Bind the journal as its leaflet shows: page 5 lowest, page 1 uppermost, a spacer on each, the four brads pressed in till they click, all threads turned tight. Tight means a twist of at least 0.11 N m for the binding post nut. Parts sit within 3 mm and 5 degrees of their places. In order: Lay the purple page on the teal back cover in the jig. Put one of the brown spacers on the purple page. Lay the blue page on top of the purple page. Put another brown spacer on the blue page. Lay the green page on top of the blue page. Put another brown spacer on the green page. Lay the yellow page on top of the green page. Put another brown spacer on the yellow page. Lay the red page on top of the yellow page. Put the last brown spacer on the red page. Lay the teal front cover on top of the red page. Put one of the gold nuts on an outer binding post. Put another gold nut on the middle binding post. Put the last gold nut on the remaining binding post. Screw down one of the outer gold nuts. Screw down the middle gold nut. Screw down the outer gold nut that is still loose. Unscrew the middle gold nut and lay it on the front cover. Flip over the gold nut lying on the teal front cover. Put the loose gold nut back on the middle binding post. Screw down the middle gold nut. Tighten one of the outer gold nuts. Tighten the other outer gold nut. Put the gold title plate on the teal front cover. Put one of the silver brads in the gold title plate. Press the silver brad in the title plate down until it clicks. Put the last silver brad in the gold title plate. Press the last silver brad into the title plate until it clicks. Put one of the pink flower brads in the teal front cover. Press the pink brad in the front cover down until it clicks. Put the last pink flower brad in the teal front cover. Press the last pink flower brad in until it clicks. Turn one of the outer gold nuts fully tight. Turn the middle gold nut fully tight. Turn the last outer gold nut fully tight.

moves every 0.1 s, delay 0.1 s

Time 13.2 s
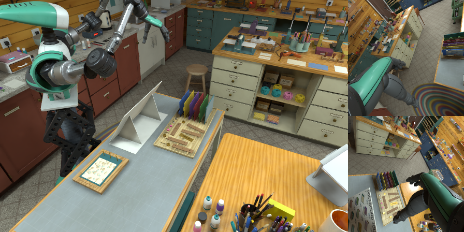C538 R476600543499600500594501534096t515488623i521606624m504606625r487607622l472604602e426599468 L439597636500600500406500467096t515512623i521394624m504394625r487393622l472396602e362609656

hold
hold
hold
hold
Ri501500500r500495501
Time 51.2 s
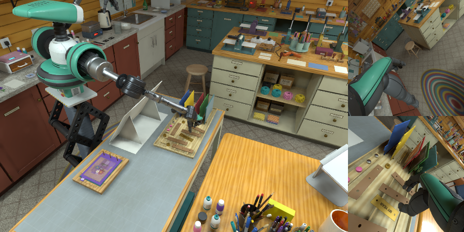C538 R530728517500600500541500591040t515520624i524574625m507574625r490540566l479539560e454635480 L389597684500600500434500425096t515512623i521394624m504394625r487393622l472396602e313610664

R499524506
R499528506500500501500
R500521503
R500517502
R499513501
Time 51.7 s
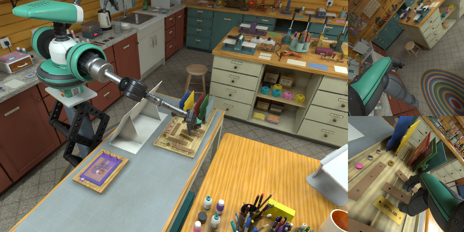C538 R529737519499600500541500591040t515520624i524574625m507574625r490540566l479539560e455642484 L389597684500600500434500425096t515512623i521394624m504394625r487393622l472396602e313610664

R500509500
hold
R500505499499500500500
Rt500505500i500496500m500496500
hold
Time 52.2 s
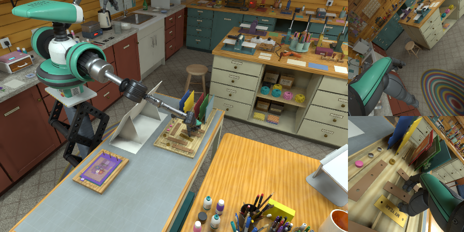C538 R529739519500600501541500591039t515520624i524574625m507574625r490540566l479539560e455644486 L388597684500600500434500425096t515512623i521394624m504394625r487393622l472396602e312610664

Rm500496500
Rt500504500i500496500m500496500
Rt500504500i500495500m500496500
Rm500496500
Rt500504500i500495500m500496500
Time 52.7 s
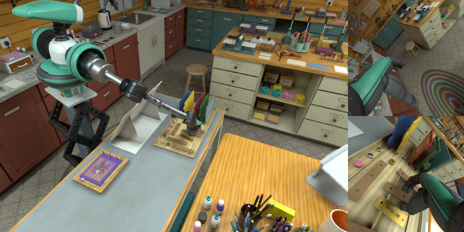C538 R529739519500600501541500591032t515524624i524573625m507569625r490540566l479539560e455644486 L389597684500600500434500425096t515512623i521394624m504394625r487393622l472396602e312610664

Rt500504500i499494500m500496500
Rt500504500m500495500
Rt500499500i499493500m500501500
Ri500492500
R499506498i500492499
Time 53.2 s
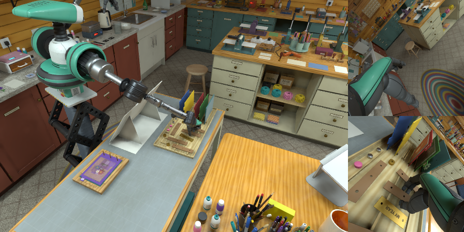C538 R529739520500600501541499591026t515526625i524570626m507565626r490540566l479539560e455644486 L388597684500600500434500425096t515512623i521394624m504394625r487393622l472396602e312610664

Ri500490499
Ri499490499
hold
Rt500503500i499495499m500499500
Rt501508498i499495498m499497499r500500499l500500499
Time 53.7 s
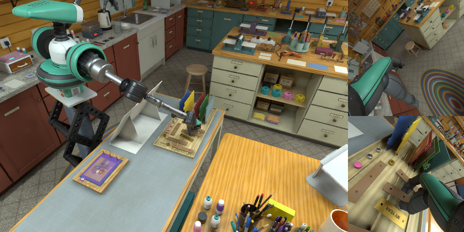C538 R529739520500600501541499591025t515525625i524563627m507566625r490540566l479539560e455644486 L389597684500600500434500425096t515512623i521394624m504394625r487393622l472396602e312610664

Rt501513497i499493497m499495498r500500497l500500497
Rt501513497i499491497m500495498
Rt501511497r500500497l501500497
Rr500500497l501501498
Rl501501498
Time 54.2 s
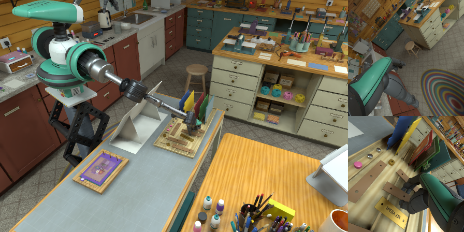C538 R529739520500600501541499591022t515528624i524564626m506565625r490540563l479539557e455644486 L389597684500600500434500425096t515512623i521394624m504394625r487393622l472396602e313610664

Rt501510498r500500497l500500498
R499505497
R499499497r500501497l500500498
R499491498
R501475499
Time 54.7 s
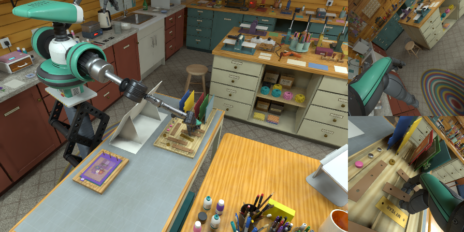C538 R529738519500600500541500591022t515527624i525563626m507564625r490540558l479540553e455644485 L389597684500600500434500425096t515512623i521394624m504394625r487393622l472396602e313610664

R502461502t502512497r500501498l500501498
R505450506501501500500
R509447512
R512447517502503500500r499502499l500501499
R514449522502504499500
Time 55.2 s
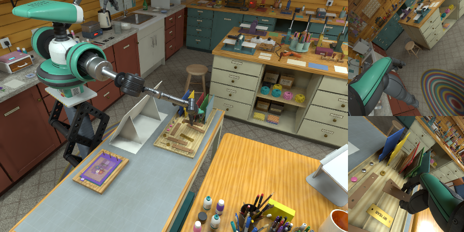C538 R532716523500600501542499591022t515527624i525563626m507564625r490542556l478541551e454632479 L389597684500600500434500425096t515512623i521394624m504394625r487393622l472396602e313609664

R513451527502506498500
R512453532502508497500
R509456536503511496500
R506458539504513495500
R503461542505514494500
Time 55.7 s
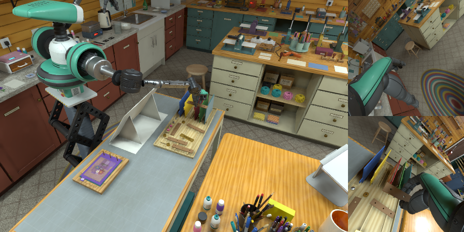C538 R537692538505600504554494584022t515527624i525563626m507564625r490543555l478542550e453625477 L389597684500600500434500425096t515512623i521394624m504394625r487393622l472396602e313610664

R500463544505515492500
R496465544506516490500
R492467544507516489500
R489470542509515488500
R486473539510514488500
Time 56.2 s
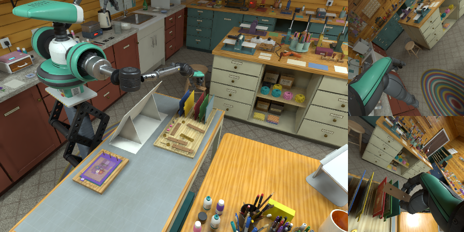C538 R536674560522597511571476566022t515527624i525563626m507564625r490543555l478542550e452623476 L389597684500600500434500425096t515512623i521394624m504394625r487393622l472396602e313610664

R483475534511513487500
R481477531512512486500
R478480527514511486500
R478483523514509487500
R485490514509505491500
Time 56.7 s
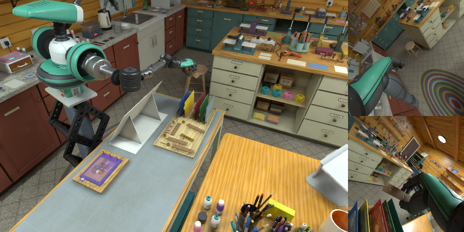C538 R528662575543588522575452546022t515527624i525563626m507564625r490543555l478542550e452623476 L389597684500600500434500425096t515512623i521394624m504394625r487393622l472396602e313610664

R495497506504502496500
R500501500
Rt503512497m499496499
hold
B500503497
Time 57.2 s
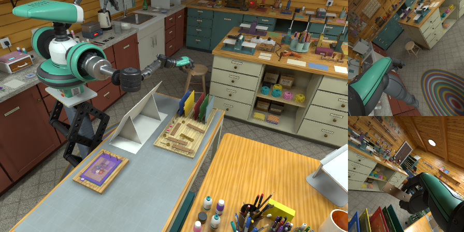C538 R524659579551582527573443538022t515527624i525563626m506564625r490543555l478542550e452623476 L389597684500600500434500425096t515512623i521394624m504394625r487393622l472396602e313610664

B500512489
B500525477
B500537465
B500547456
B500552450
